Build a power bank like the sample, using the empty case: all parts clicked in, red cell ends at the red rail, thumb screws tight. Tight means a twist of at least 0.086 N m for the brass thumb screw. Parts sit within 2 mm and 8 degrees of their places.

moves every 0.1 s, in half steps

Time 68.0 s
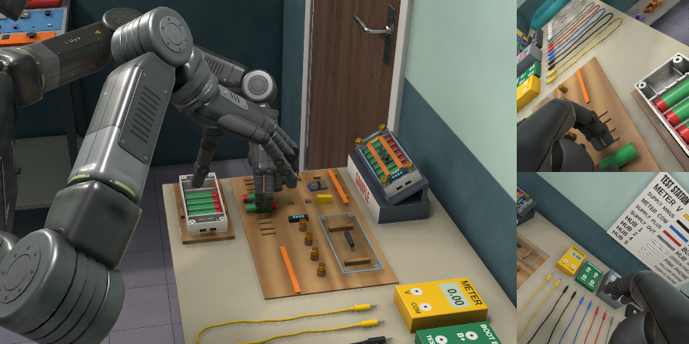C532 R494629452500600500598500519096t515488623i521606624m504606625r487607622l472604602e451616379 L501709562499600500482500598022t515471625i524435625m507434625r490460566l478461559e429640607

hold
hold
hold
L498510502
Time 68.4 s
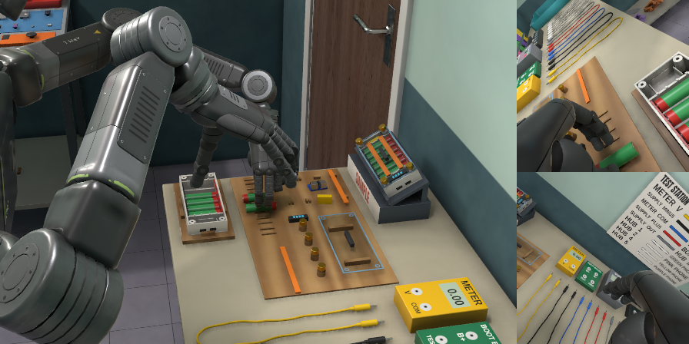C532 R493629452500600500598500519096t515488623i521606624m504606625r487607622l472604602e451616379 L501709562500600500482500598022t515471625i524435625m507434625r490460566l478461559e429640607

L498520502500500498500
L498524502
L500520500
L500514500
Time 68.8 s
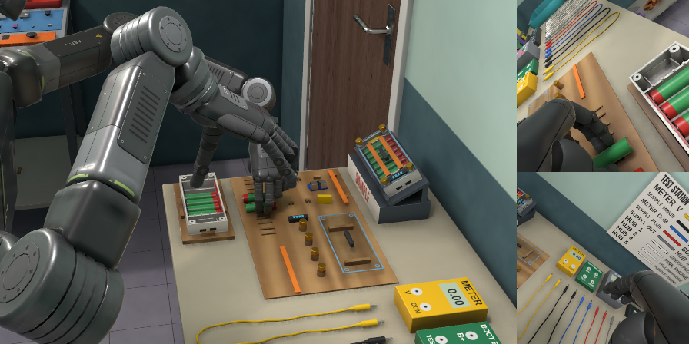C532 R493629452500600500598500519096t515488623i521606624m504606625r487607622l472604602e451616379 L501714562500600500482500598022t515471625i524435625m507434625r490460566l478461559e429642607

L498508500
L498502500
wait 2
Lt500499500i500501500m499502500
Lt501489497i499505499m499505498r500500499
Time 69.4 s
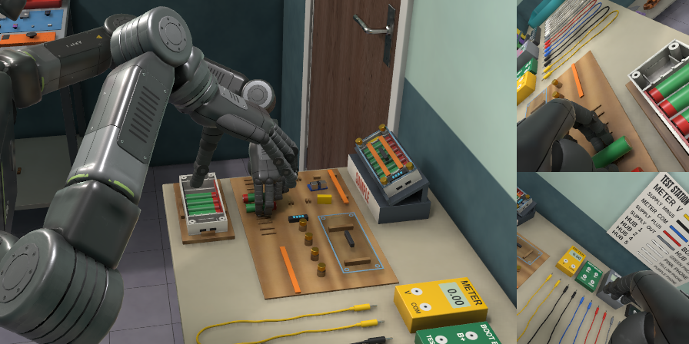C532 R493629452500600500598500519096t515488623i521606624m504606625r487607622l472604602e451616379 L501715562500600500482500598021t515471625i524435625m507435625r490460566l478461559e429643607

Lt503474491i498512496m499512495r500500497l501500498
Lt505464483i498518493m499517492
Lt504470486i498515494m500514494r500500497l501500497
Lt504471487r500500497
